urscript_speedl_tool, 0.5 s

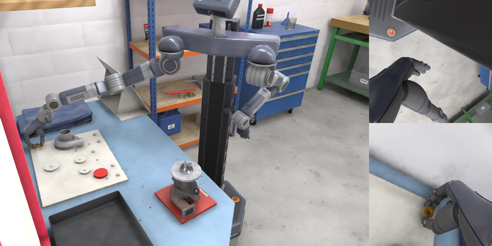R -692 843 1203, 1 100 0, -94 0 -35, 20, tips 15 27 124, 24 61 126, 7 63 126, -10 40 66, -21 39 60. L 393 860 1475, 65 14 74, 28 -96 -7, 96, tips 15 12 123, 21 -106 124, 4 -106 125, -13 -107 122, -28 -104 102. Base. Camera 869, 2 50 86, 100 -3 0

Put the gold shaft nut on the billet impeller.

speedl(in_tool([0.000, 0.000, -0.048, 0.00, 0.00, 0.00]), a=5) # right
rq_move(250) # right
set_thumb([0.003, 0.024, -0.008]) # right
set_index([-0.002, -0.009, -0.003]) # right
set_middle([-0.002, -0.009, -0.004]) # right
set_ring([0.000, 0.000, -0.010]) # right
set_little([0.001, 0.001, -0.009]) # right
speedl(in_tool([0.000, 0.000, 0.000, 0.00, 0.00, 0.00]), a=5) # left
rq_move(0) # left
set_thumb([0.000, 0.000, 0.000]) # left
set_index([0.000, 0.000, 0.000]) # left
set_middle([0.000, 0.000, 0.000]) # left
set_ring([0.000, 0.000, 0.000]) # left
set_little([0.000, 0.000, 0.000]) # left
set_base([0.000, 0.000, 0.000])
